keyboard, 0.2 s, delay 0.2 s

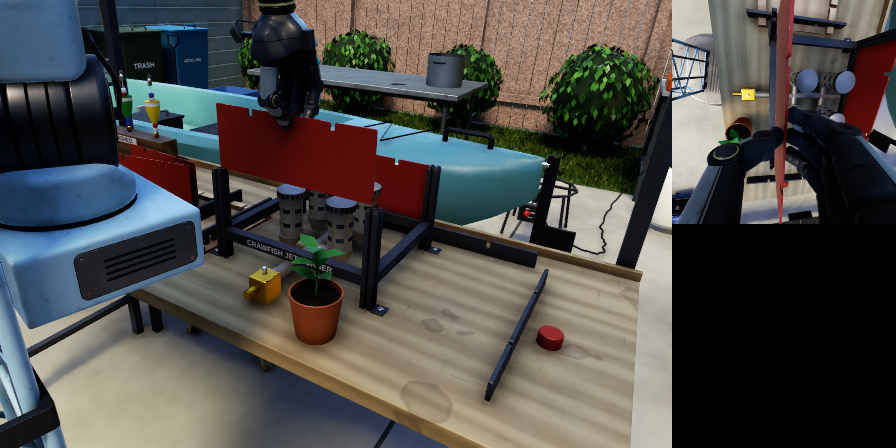R -80 193 880, 8 99 13, 51 -15 84, 0, tips 0 -11 175, 30 9 178, 0 10 178, -30 10 178. Base. Camera 544, 1 42 91, 100 -3 0

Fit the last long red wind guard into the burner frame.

> a1 f17
